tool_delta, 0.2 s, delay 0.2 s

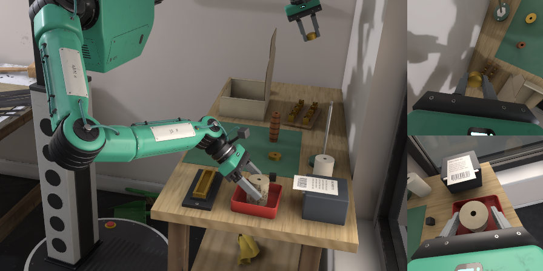R 179 666 1130, 73 64 -23, -30 0 -95, 74. L 378 361 1630, 41 91 -2, -91 41 5, 33. Base. Camera 716, 2 42 91, 100 -4 0

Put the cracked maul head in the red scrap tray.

R500499482500500500500 L500500499500500500492 B500500500
